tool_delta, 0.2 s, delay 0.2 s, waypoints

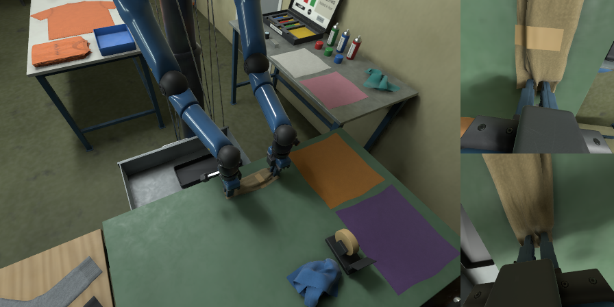R 7 835 477, 1 100 0, 42 0 -91, 14. L 203 835 576, 0 100 0, -43 0 90, 15. Base. Camera 1007, 1 78 63, 100 -2 0

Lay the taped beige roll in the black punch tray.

R499500504501499500492 L500499503501500500490 B500500500
